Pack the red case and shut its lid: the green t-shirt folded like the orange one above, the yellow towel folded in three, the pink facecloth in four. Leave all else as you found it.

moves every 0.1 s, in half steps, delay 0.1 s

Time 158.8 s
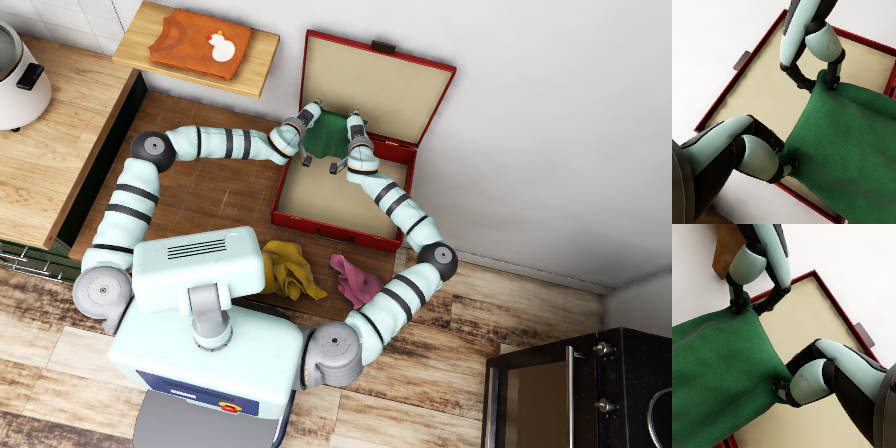C566 R542757435516575564479439576003t513536602i513552605m503551605e582732327 L514757441516575564448562441004t515466603i514449605m504451605e426718377

R502520511 L500520512506500499500
L498504503503500499500
L497496498
hold
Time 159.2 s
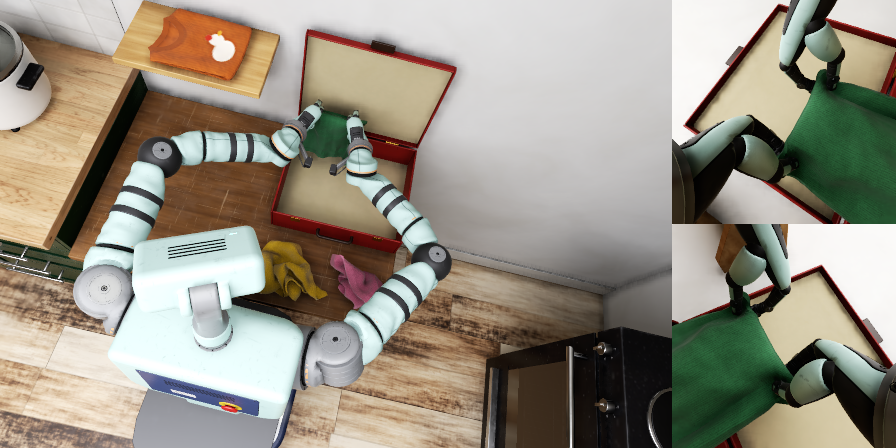C566 R542760437516573566479437575003t512536602i513552605m503551605e581734328 L515760443516573566448563443004t515466603i514449605m504451605e427721377

hold
hold
hold
hold
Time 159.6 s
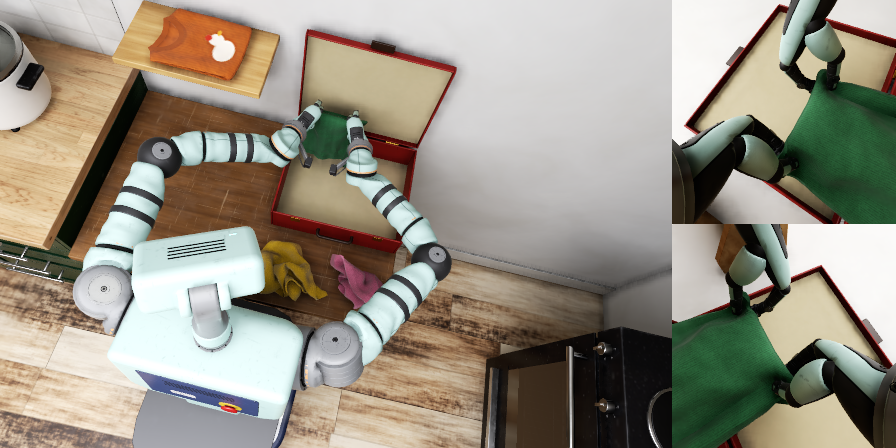C566 R542760437516573566479437575003t512536602i513552605m503551605e581734328 L515760444516573566448563443004t515466603i514449605m504451605e427721377

hold
hold
hold
hold
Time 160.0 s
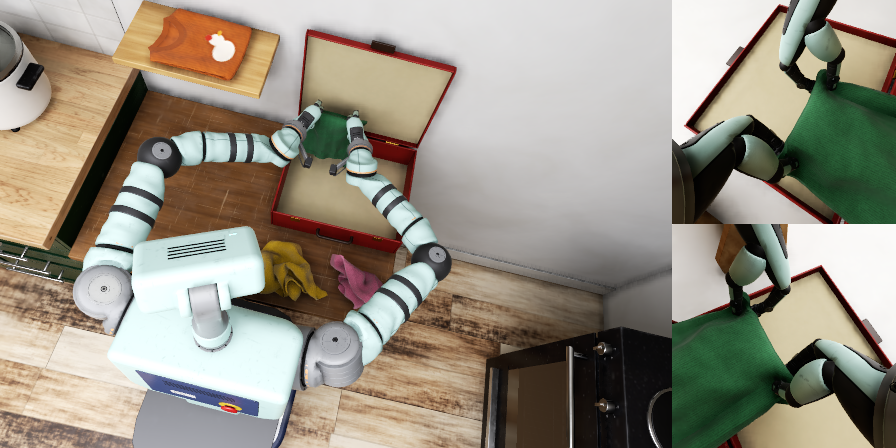C566 R542760437516573566479437575003t512536602i513552605m503551605e581734328 L515760443516573566448563443004t515466603i514449605m504451605e427721377

hold
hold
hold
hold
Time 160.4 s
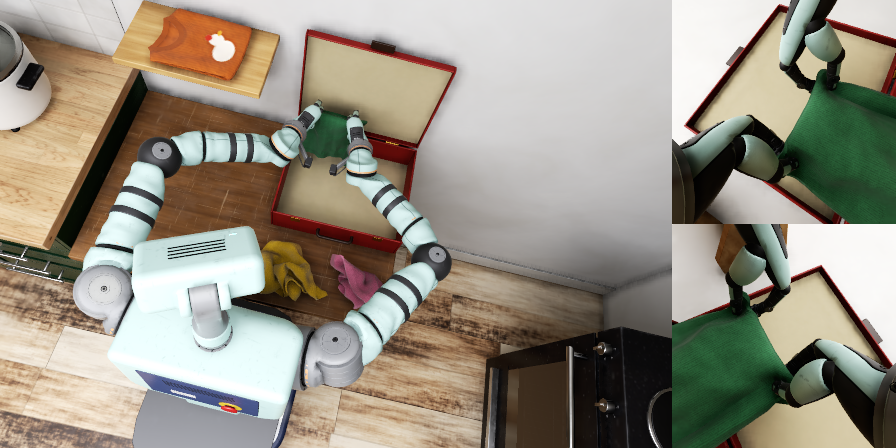C566 R542760437516573566479437575003t512536602i513552605m503551605e581734328 L515760443516573566448563443004t515466603i514449605m504451605e427721377

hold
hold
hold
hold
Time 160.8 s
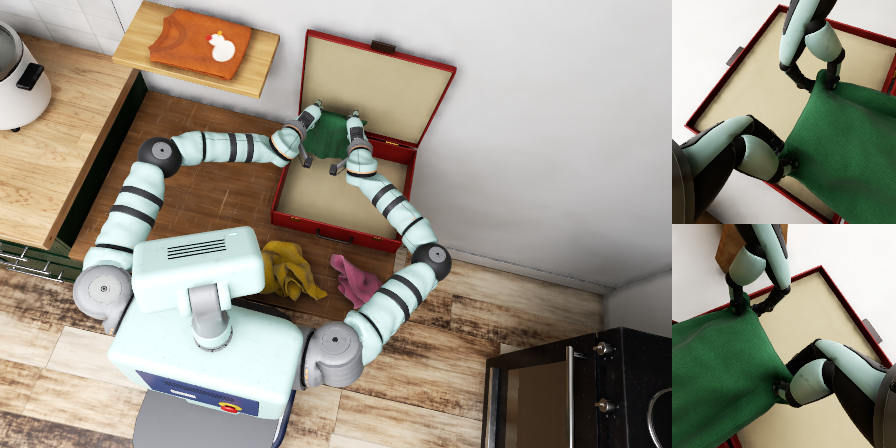C566 R542760437516573566479437575003t512536602i513552605m503551605e581734328 L515760443516573566448563443004t515466603i514449605m504451605e427721377

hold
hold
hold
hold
R499516497 L499514497
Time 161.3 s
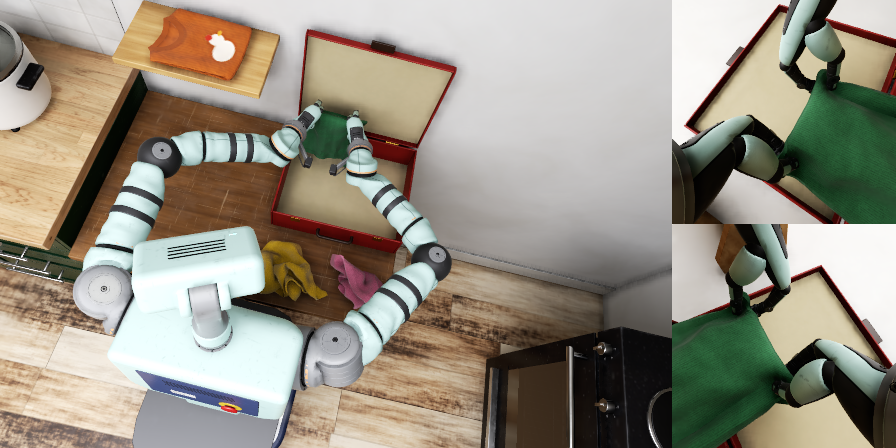C566 R542760437516573566479437575003t512536602i513552605m503551605e581734328 L515760443516573566448563443004t515466603i514449605m504451605e427721377

R501534498 L499532497e514524500
R501536498 L499538497e513526499
R502530497 L500532496e508526498
R500522496 L499522494e508520498
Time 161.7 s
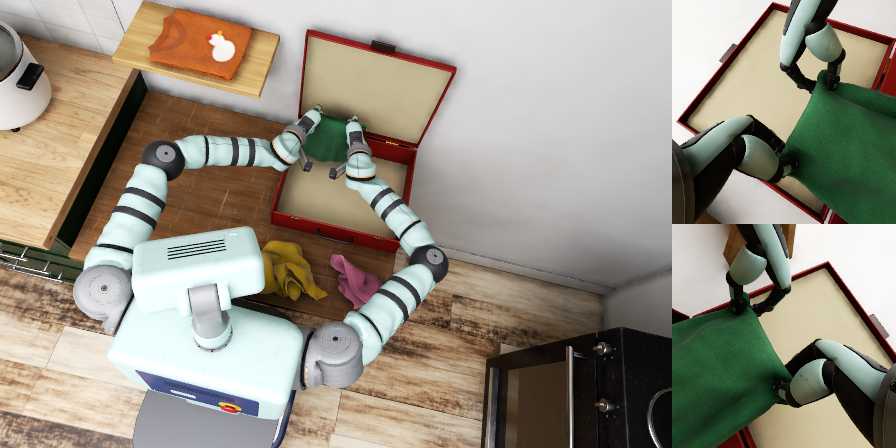C566 R543767437516573566479437575003t512536602i513552605m503551605e580740327 L515767443516573566448563443004t515466603i514449605m504451605e429726377

R498514492499500502500 L496514491
R496508481497500501500 L494510480497500501500
R493506470494500501500 L492506469494500501500
R491504461494500501500 L490504463494498501500
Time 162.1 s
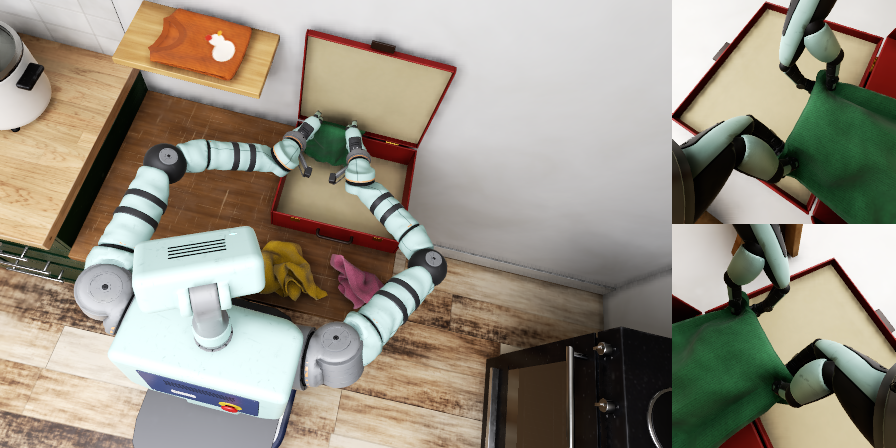C566 R543771434515575565480438576003t512536602i513552605m503551605e582741325 L515771440516574565447562442004t515466603i514449605m504451605e427727377

R489504458494500501500 L488504459494498501500
R490504460492500502500 L490504460492500502500e489494502
R489504465492500502500 L489506465492500502500e492490502
R493506467489500502500 L490506467489500502500
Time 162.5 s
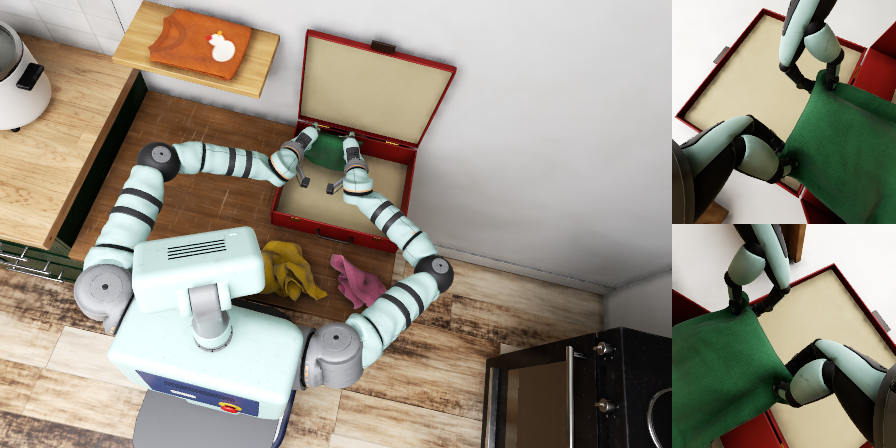C566 R541772426515578561480442579003t512536602i513552605m503551605e584741322 L513772433515577562447559439004t515466603i514449605m504451605e425727378

R492506469486500503500 L492506469486500503500
R493506470486500503500e505480496 L490506470486500503500
R493508470486500503500e505482496 L490508470488500504500
R490506470486500503500e505486496 L492508471488500504500
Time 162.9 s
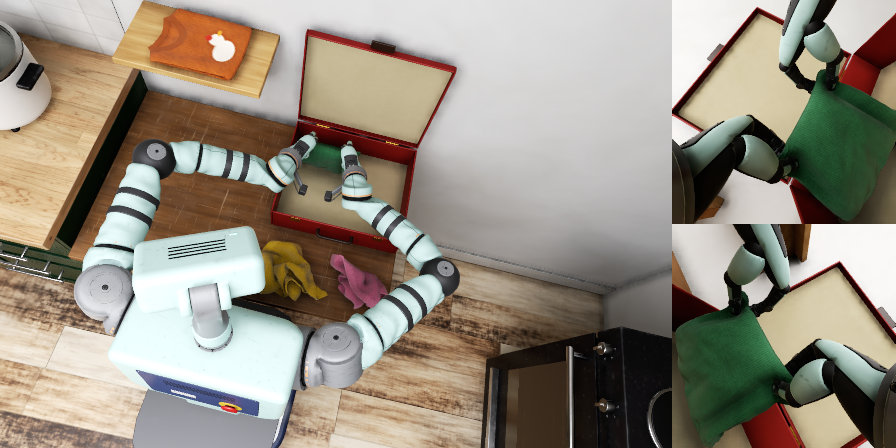C566 R540775419513583554481449584003t512536602i513552605m503551605e586738320 L512775426513583554446552434004t515467603i514449605m504451605e423725378

R492508471486500503500e505490496 L492508471487500501500
R494508472487500501500e505490496 L492508471487500501500
R494508472489500502500t504523488e504490498 L491510473486500503500
R495504482 L494504484
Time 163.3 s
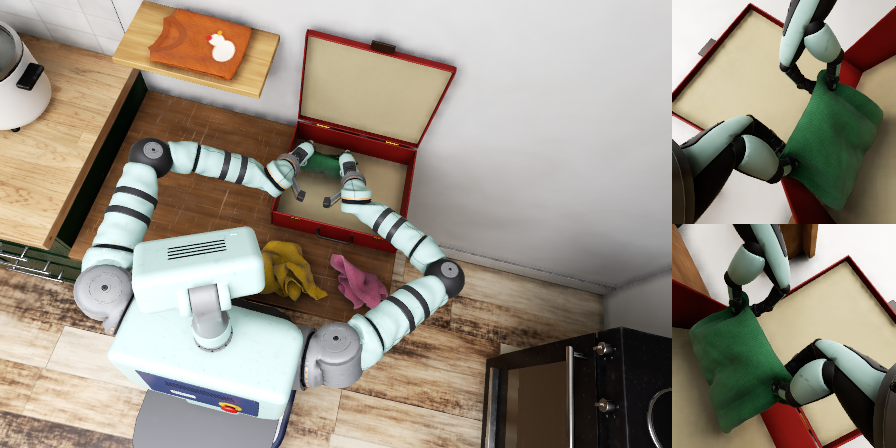C566 R538778413511588545482457588003t513536602i513552605m503551605e588735319 L511777420511588546445544429004t515467603i514449605m504451605e422724378

R497498493497500501500
Rm501490496
hold
Ri503479491
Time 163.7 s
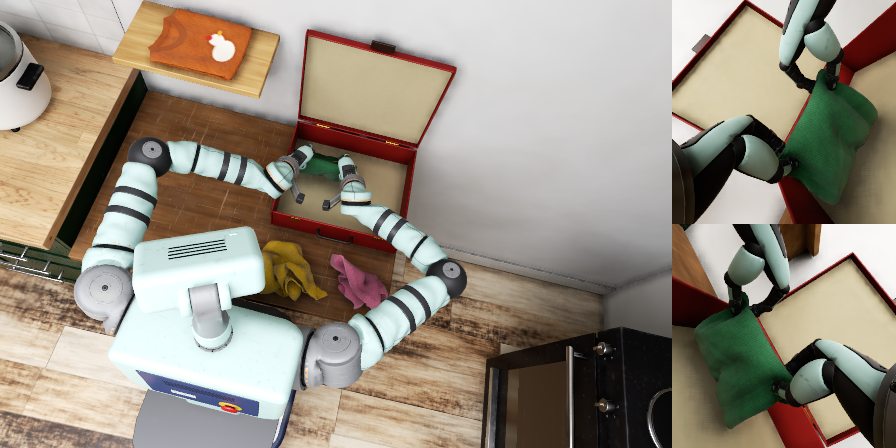C566 R538778411510590543483459590003t513536602i513552605m503550605e588734318 L510778418510590543444541428004t515467603i514449605m504451605e421723379

hold
hold
hold
Rt502524487m500489495
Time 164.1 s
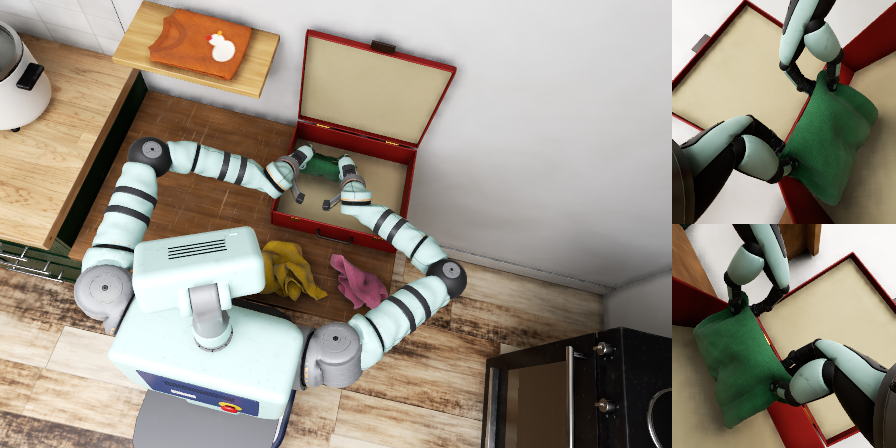C566 R538778411510590543483459590003t515535603i521551605m503551606e588734318 L510778418510590543444541428004t515467603i514449605m504451605e421723379

hold
R497498498 L498498496
R495502490496500500500t501525487 L496502488494500501500
R492508479492500502500 L492508479491500504500
R491510473488500504500 L491510473489498502500
R492512471486500503500 L491512473487498501500
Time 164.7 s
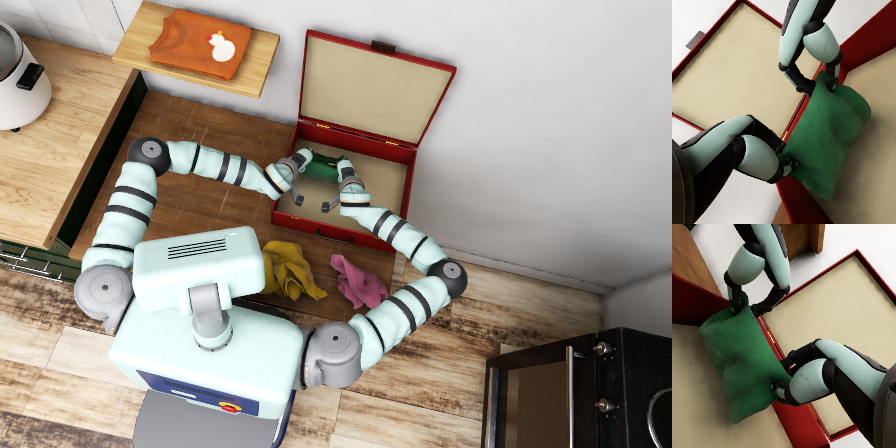C566 R537780408509592539483463591003t515535603i521551605m503550606e589734318 L509780415509592539444537426004t515467603i514449605m504451605e421723379

R493512474487500501500 L491512473486500503500
R493512474489500502500 L493512474488500504500
R493514474489500502500 L493514474489500502500
R492514476486500503500 L492514476487500501500e503498499
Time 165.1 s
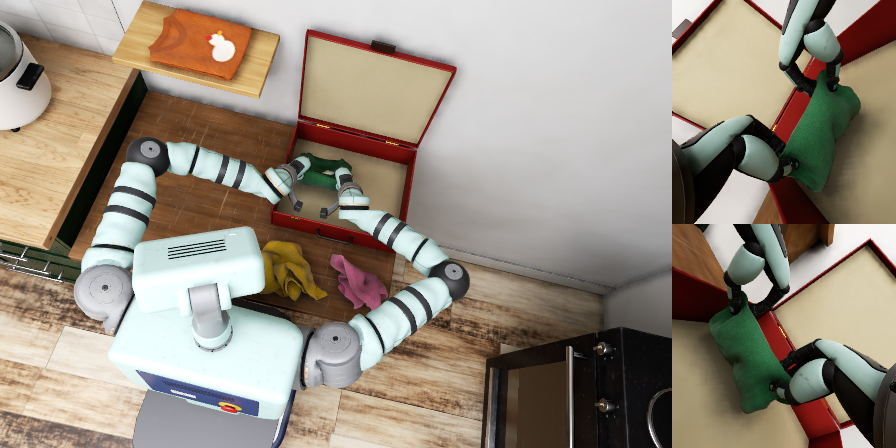C566 R536785402507595529484472595003t515535603i521551605m503550606e590733317 L508784408507595529443528422004t515467603i514450605m504452605e420724379

R492514476486500503500 L492514476486500503500
R492514476489500502500 L492516476486500503500
R492516476489500502500 L492518476486500503500
R493518477486500503500 L493516477488500504500
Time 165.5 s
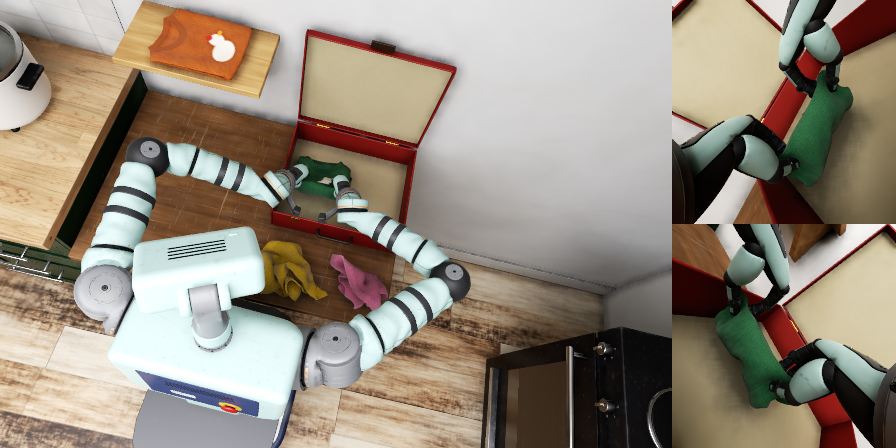C566 R534789396505598520485481597003t515534603i521550605m503550605e590733316 L506789403505598519443518420004t515468603i514450605m504452605e420724379

R493518477486500503500 L493518477489500502500
R495516478489500502500 L493518477487500501500
R494518480489500502500 L494518480486500503500
R494518480486500503500 L493518481488500504500
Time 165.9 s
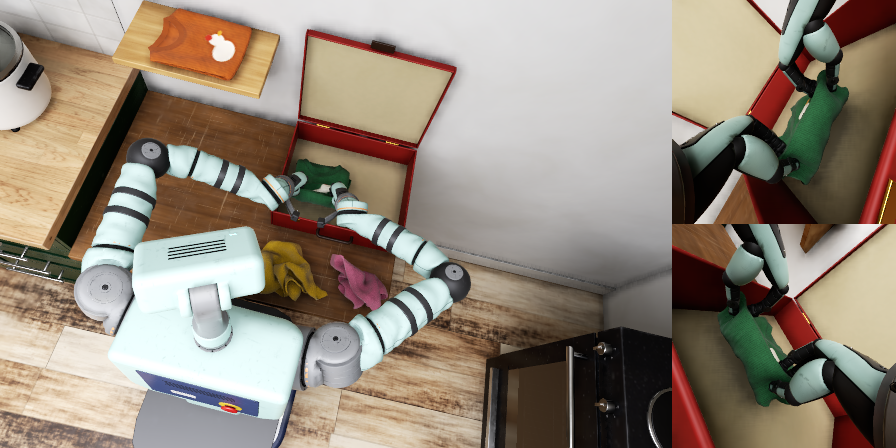C566 R533793392503599512485489598003t515534603i521550605m503550605e590733316 L505793399503599511442511419004t515468603i514450605m504452604e420725379

R495518482486498503500 L495518482488500504500
R494518484486498503500 L494518484486500503500
R495520485487500501500 L495520485487500501500m500509496
R494520487489500502500m501490495 L494520487487500501500t502474486
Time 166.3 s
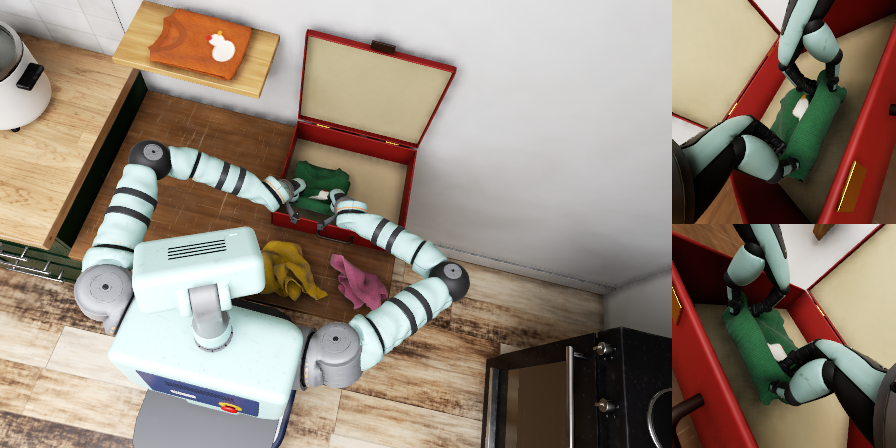C566 R532798388500600500485500599003t515534603i521550605m503550605e589734317 L505799394500600500442500418004t515468603i514450605m504452604e421728379

R496512491492500502500 L495512492492500502500
L498502496
Rt501527486
Lt501473486
Lm500509496
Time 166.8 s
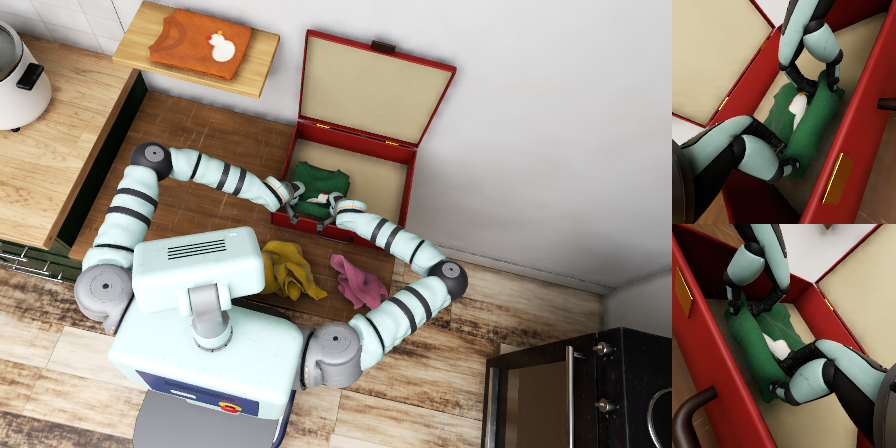C566 R532800387500600497485503599003t516534604i521550605m504549605e589734317 L504800393499600497442497418004t515468604i514451604m504453604e421728379

Li503520492
R497498498 L497498498
R496498500 L494498498
R496498500 Lt501472486m501509496
Li501520491
hold
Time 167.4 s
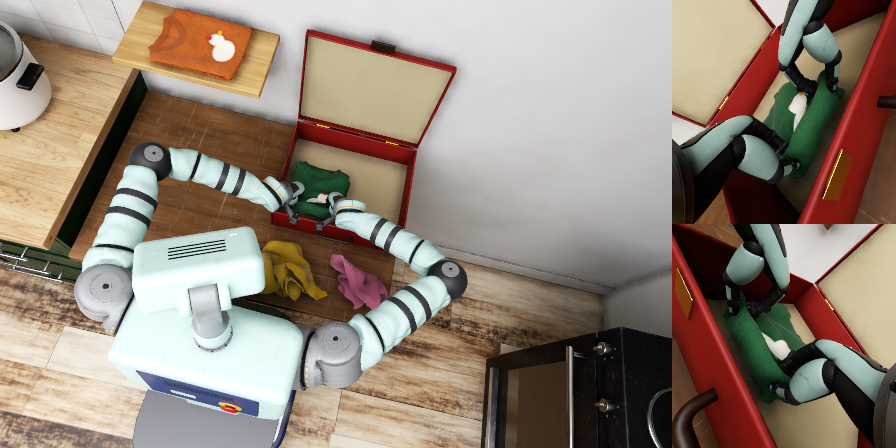C566 R532801387499600497485503599003t516534604i521550605m504549605e589734318 L504801393499600497442497418004t516469604i516451605m504453604e421728379

Lt501471485m500509495
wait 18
R498496499t501524488i496482493m500491496 Lt500472486
R498494499499500502500t500521491i496484494m500492497 L498496499t499479491i499514494m499506497
Rt499515494i496488496m500494498 L500496500497500501500t497493497i500505498m499500499
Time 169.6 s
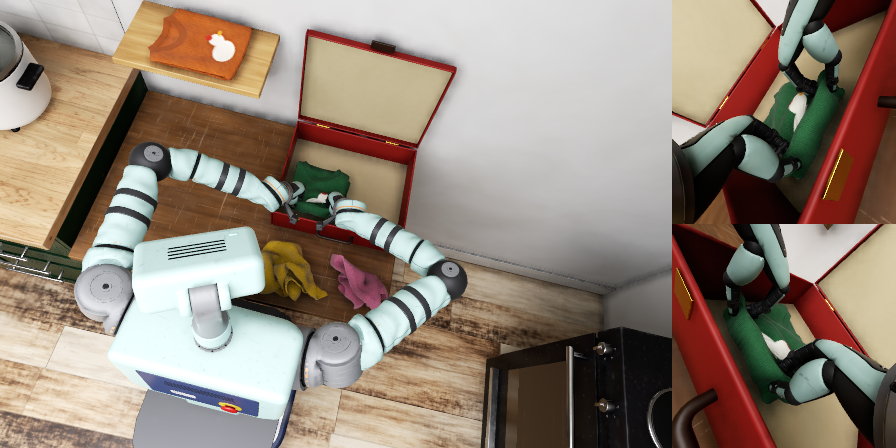C566 R532801387499600497485503599004t516534604i522550605m503549605e589734318 L504801394499600497442497418004t517469604i517451605m505454605e421728379

R498496499497500501500t498504498i496495498m500499499 L500496500t496502500i501499500m499496501
R500496500t498494500i498502499m500503499 L498496499497500501500t496505500i502496500m500493501
R500494500i499500500m500501500 L498496499t496504500i501497500m500496500
R498494499498500499500t498491500i499505500m500506500 L497496501t496506500i501494500m500493500
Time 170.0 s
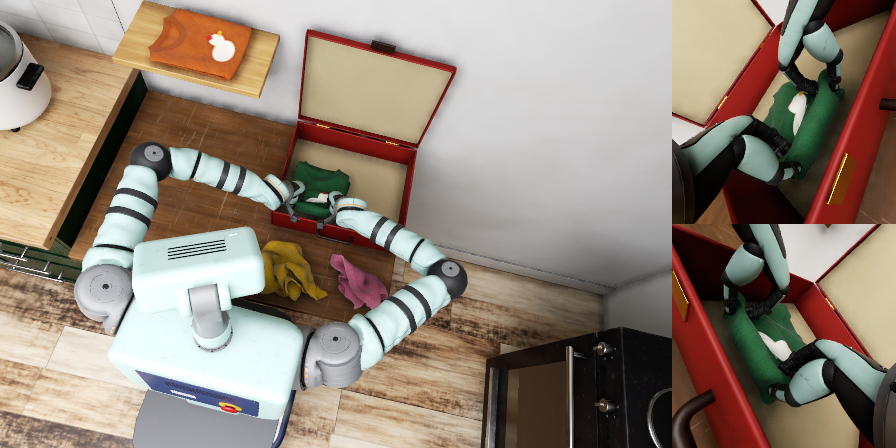C566 R532800387499600495485505599010t514528604i518552605m503551605e589734318 L504800394499600495442495418014t514474605i518448605m503447605e421728379

R498494499i499503500m500504500 L497494501497500501500t497504500i500496500m500496500
R498494499499500502500t498491500i499507499m500506500 Lt498507500i500493500m500495500
R498496499499500502500t499497500i500503500m500502500 L500496500t500503500i500498500m500499500
R500496500497500501500t500496500i500505500m500505500 L500496500498500499500t501504500i500496500m500497500
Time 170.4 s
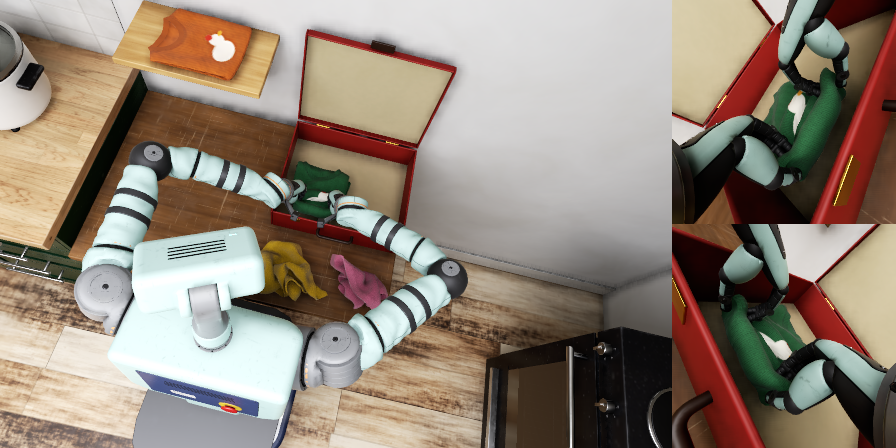C566 R532800388498600494485506599024t512520604i517557605m503556605e588733318 L504800394498600493442494419025t511480605i518442605m503442605e421728379

L498494499497500501500t502502500
L498496499t501501500
hold
hold
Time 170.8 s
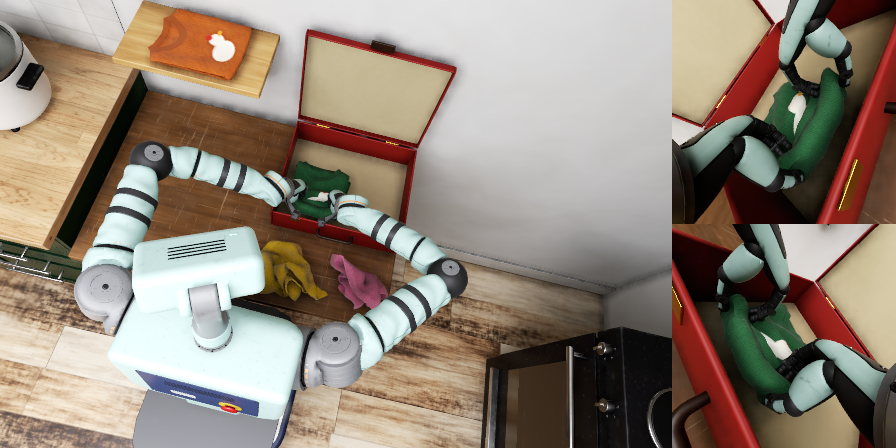C566 R532799388498600493485507599029t512518604i517560605m503560605e588733318 L504800394498600492442492419029t512482605i518439605m503440605e421728379

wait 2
R497480498497500501500e496482507 L498480496498500499500
R495464497494500501500 L496464495496500500500
R496458495493500500500 L496460495494500501500
R496460495493500500500 L496460495494500501500
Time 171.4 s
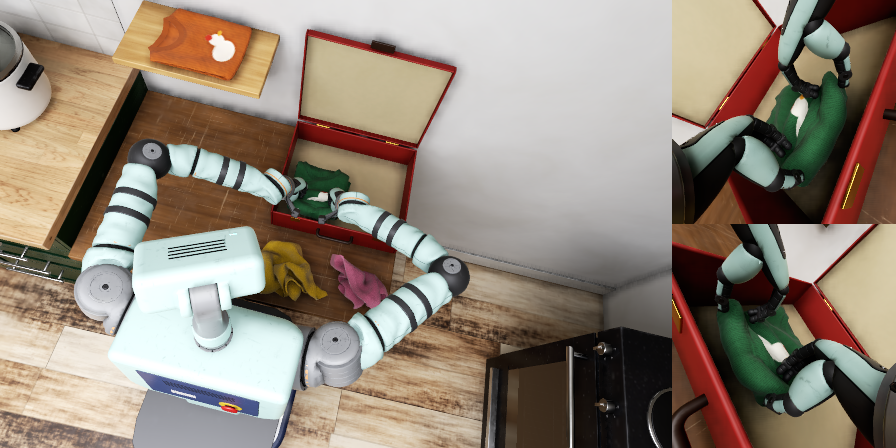C566 R532795387497599490485509598029t512518604i517560605m503560605e588728319 L504795394498599490442491419029t512482605i518439605m503440605e420724379

R498460496494500501500 L498458496494500501500e498470499
R498464496494500501500 L498464496494500501500
R498476496 L498476496
hold
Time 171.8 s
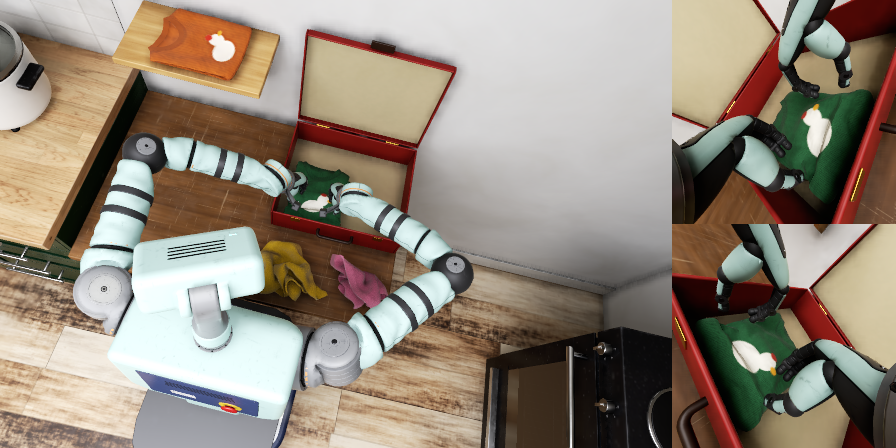C566 R532787387497599486485514598029t512518604i517560605m503560605e588724319 L504788393497599486442487419029t512481605i518439605m503440605e420718378

hold
hold
hold
R497468498499498497500t500499500i500501500m500501500 L487470499501504503500t500501500m500498500
R493440496500496496500t500498500i500502500m500502500 L477442499500506504500t500502500i500498500m500497500
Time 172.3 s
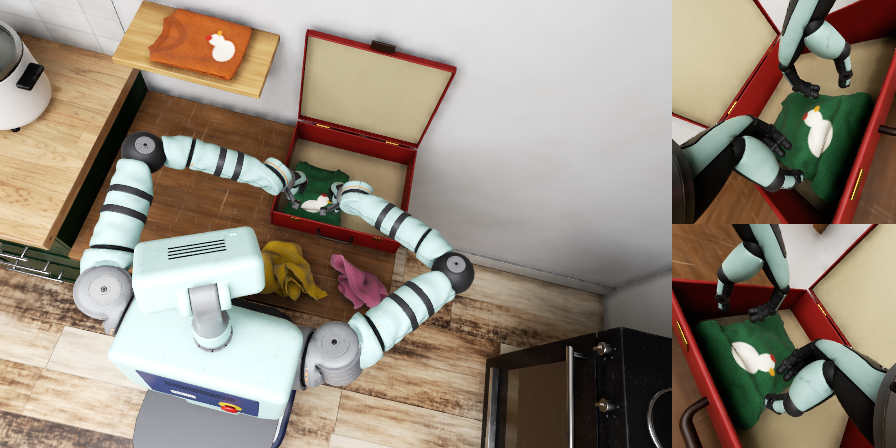C566 R531785387497599485484514598029t512518604i517560605m503560605e588722319 L503785393496599486442487420029t512482605i518439605m503440605e419717378

R493436493500496496500 L469434500501504506500
R494442491499494494500t500498500i500503500m500503500 L465442499501504506500t500502500
R494454491499494494500 L465454499501506506500t500502500i499499500m500499500
R494466491499494494500t500498500m500502500 L462466500501506506500t500502500i499498500m500498500
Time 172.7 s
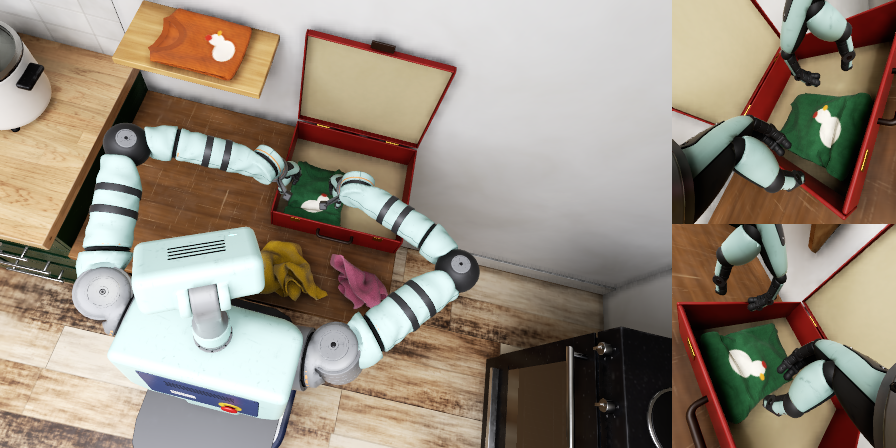C566 R530773385502599485481515597034t512516604i517563605m503563605e588715318 L496773393492599487439485422034t512484605i518437605m503437605e412708377

R495474490499490497500 L458474499500504504500
R497480486498488499500t500498500i500502500m500502500 L453480499499504502500t500502500i500498500m500498500
R496484483498488499500 L452484498499504502500
R496484481498486499500t501498500 L448486496496504502500t501502500i500498500m500498500
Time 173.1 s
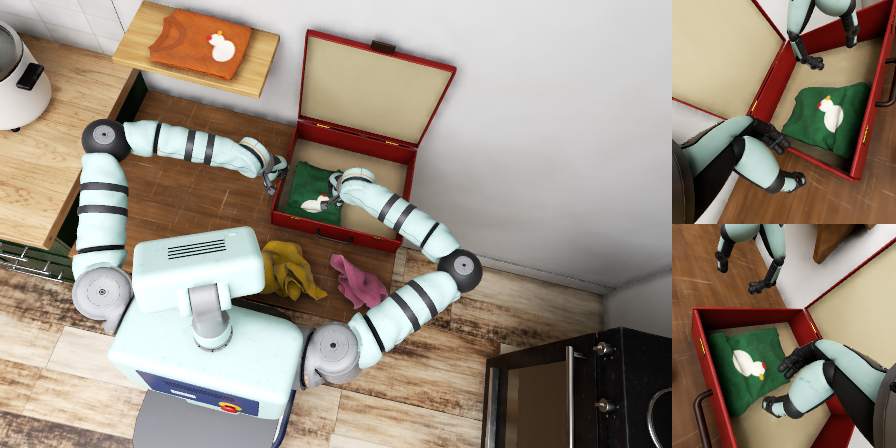C566 R530769383504599485474516595037t512515604i517564605m503564605e588714317 L487769394490599488437484424037t512485605i517436605m503435606e405706376

R497486479496486500500 L444486495496504502500
R498488477496488500500t500498500i500502500m500502500 L439488495499506502500t500502500i500498500m500498500
R498490473498488499500t500498500 L435490494499506502500t500502500
R498492470498486499500t500498500 L432492492498504503500t500502500i500498500
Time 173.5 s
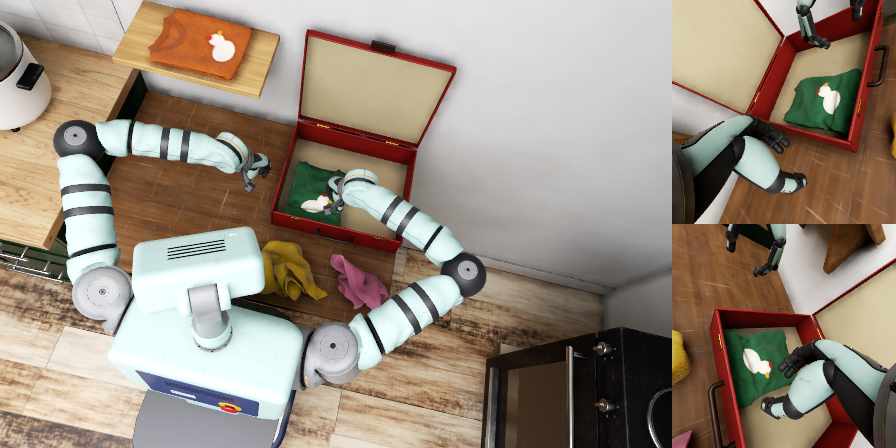C566 R530767378507598483464518591041t513513604i517566605m503567605e590712313 L473767393488598487434482427041t513487605i517434605m503433606e390705373

R498494470496486500500i500501500 L430494491496504502500t500502500m500499500
R498494470496488500500 L433496493496504502500
R498496480498494499500 L458496495
L486496496
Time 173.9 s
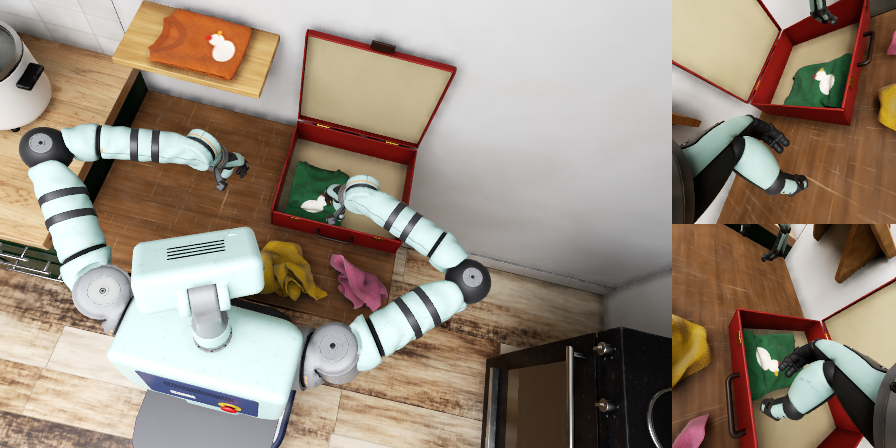C566 R529766372509598482457520588043t513512604i517567605m503567605e591712311 L460766392487598485433480429044t513489605i517432605m503433606e379705368

R501498498
hold
hold
hold
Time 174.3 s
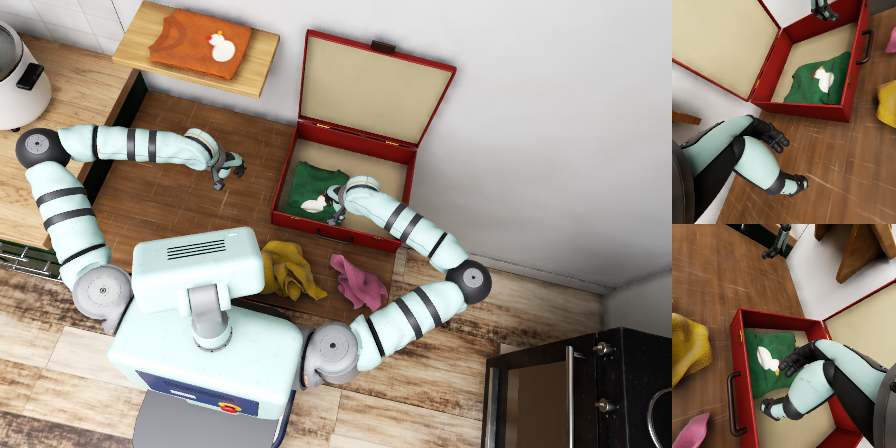C566 R530766372509598482457520588043t513512604i517567605m503567605e591711311 L460766391486598485433479429044t513489605i517432605m503432606e378705368

L499496497
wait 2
B499500500
B492497500
B480492500
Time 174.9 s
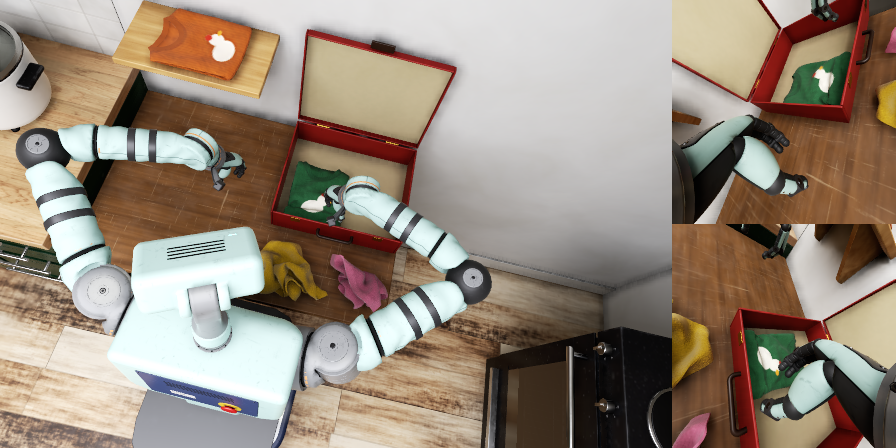C566 R530766372509598481457521588043t513512604i517567605m503567605e591711309 L460766391486598485433479429044t513489605i517432605m503432606e378705366

B466488500
B456484500
B449481500
B448480500
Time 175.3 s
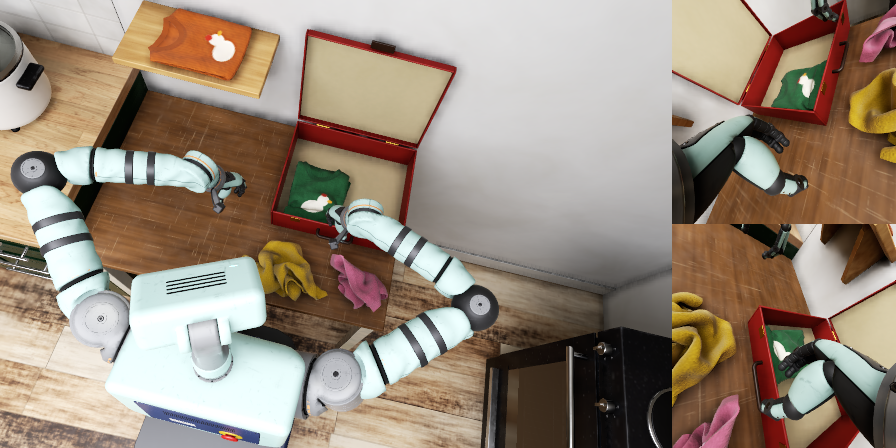C566 R532765351509598482457520588043t513512604i517567605m503567605e594711289 L462766370486598485432480429044t513489605i517432605m503432606e380704347

B451481500
B459484501
B470489501
B483494500
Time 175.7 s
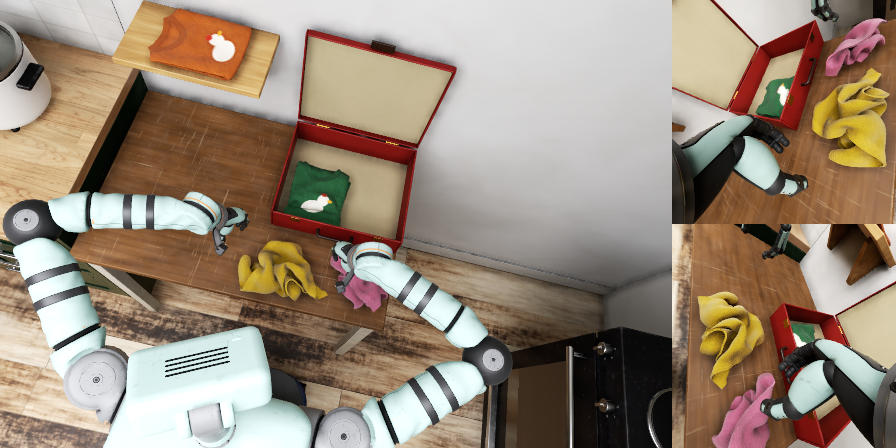C566 R535766333509598482456520588043t513512604i517567605m503567605e596712274 L465765352486598485433480429044t513489605i517432605m503432606e383705331

hold
L497500505
hold
hold
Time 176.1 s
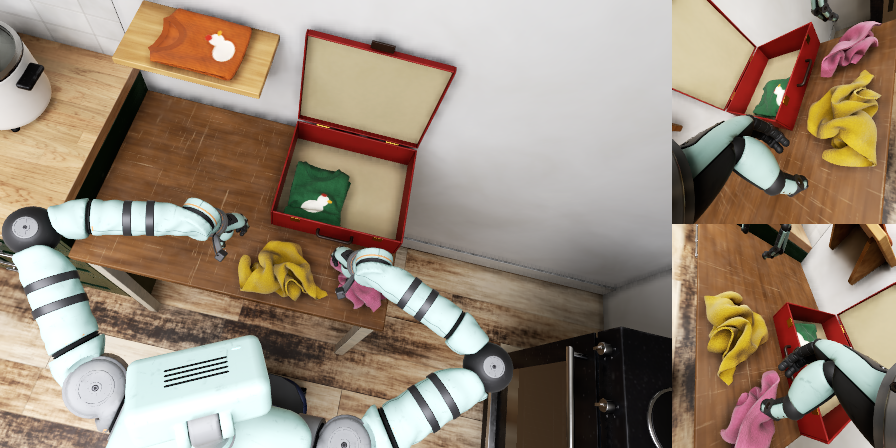C566 R535766332509598482456521588043t513512604i517567605m503567605e596712270 L465766351486598485433479429044t513489605i517432605m503432606e383705326

hold
hold
hold
hold
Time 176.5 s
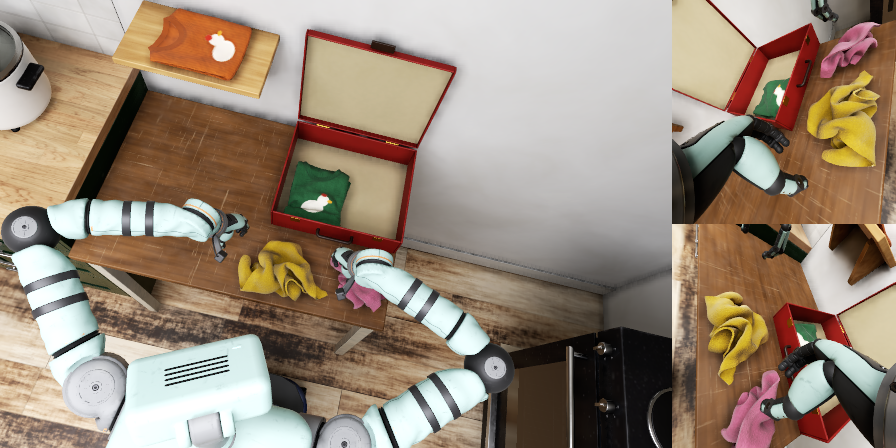C566 R535766330509598482457520588043t513512604i517567605m503567605e596711269 L465766350486598485433480429044t513489605i517432605m503432606e383705326

hold
hold
R496502495502490501500t500501500i500499500m501499500
R492510490503480502500t500502500i500498500m501498500
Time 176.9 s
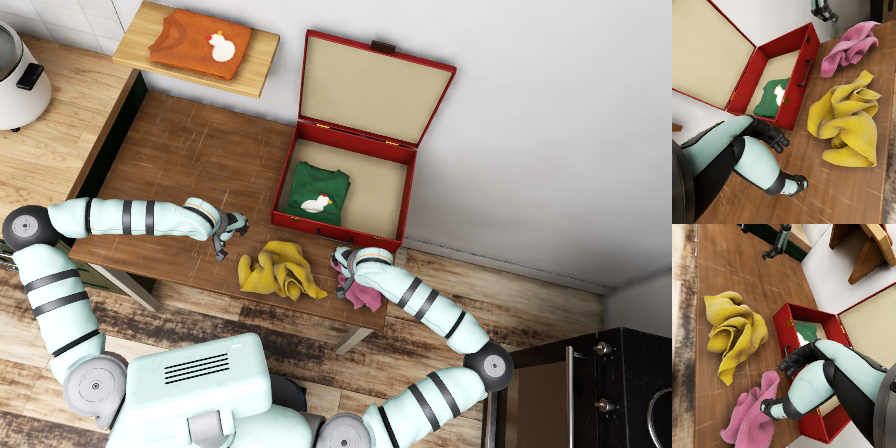C566 R534766331509598482454520586043t513512604i517567605m503567605e596712269 L465766350486598485433480429044t513489605i517432605m503432606e383705326

R492516490503478502500t500506500i500497500
R493518493502478504500t500502500i500498500m500498500
R492520495502478504500t500505500i500496500
R490522494503478502500t501511498i500492499m500496499
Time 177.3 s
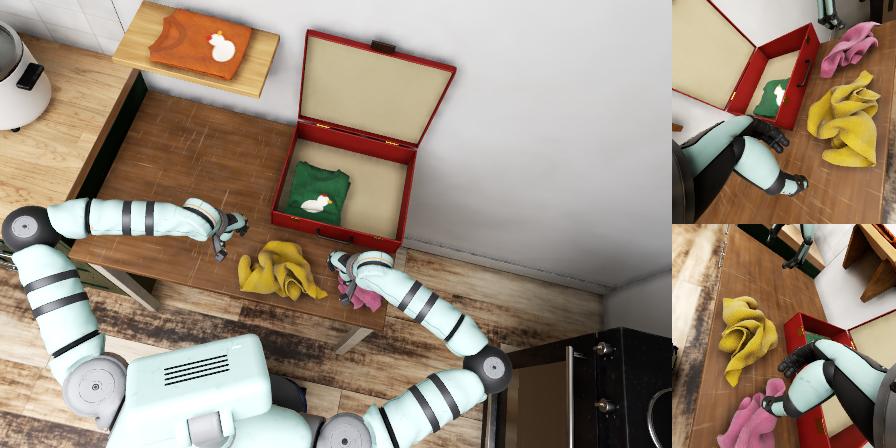C566 R533770330510599486441517579037t513515604i517565605m504565605e597715269 L465766350486598485433480429044t513489605i517432605m503432606e383705326

R491526492503478502500t500502500i500498500m500499500
R494528491502478504500t500507499i500495499m500497500
R493528493502478504500t499495501i500502501m500499501
R493530493503476502500t500497501i500501501
